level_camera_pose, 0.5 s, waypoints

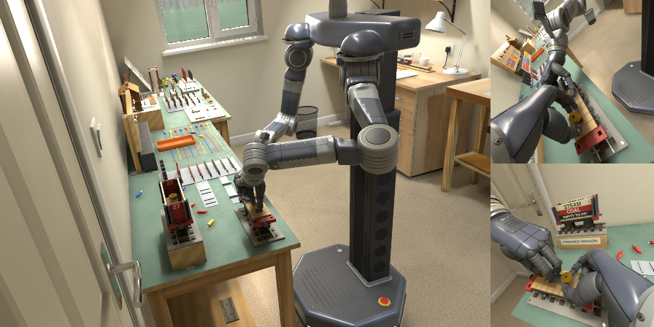R -50 638 1065, 21 63 -75, -96 -2 -29, 9, tips 19 29 123, 17 63 123, 7 43 72, -10 40 64, -21 39 58. L -30 623 1000, 0 100 0, 21 0 -98, 31, tips 15 -24 124, 24 -70 126, 6 -70 126, -10 -40 61, -22 -40 55. Base. Camera 719, -5 43 90, 99 11 0
R487659516521563425404498471009t500500500i500500500m500500500r500500500l500500500 L492656500500600500521500402031t500500500i500500500m500500500r500500500l500500500 B500500500

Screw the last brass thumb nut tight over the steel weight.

R488663516523564427404500471014t495497501i498505501l500500499 L492656500500600501593500463031m501500500r500500504l501501505
